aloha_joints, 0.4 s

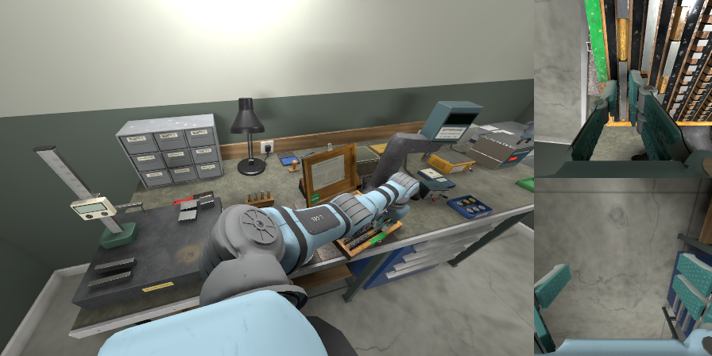R joints 70 0 45 0 -115 0, 552 -213 1077, 0 0 -100, 0 100 0, 120. L joints 60 18 33 9 -82 -2, 574 376 956, 21 5 -98, -23 97 0, 14. Torso joints 438. Camera 40 82 1529, 19 75 -63, 97 -25 0
[1.045, 0.305, 0.580, 0.154, -1.433, -0.026, 0.12, 1.219, 0.000, 0.787, 0.000, -2.007, 0.000, 1.00, 0.438]

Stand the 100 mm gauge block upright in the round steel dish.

[1.041, 0.305, 0.589, 0.154, -1.437, -0.024, 0.01, 1.222, 0.000, 0.781, 0.000, -2.004, 0.000, 1.00, 0.437]
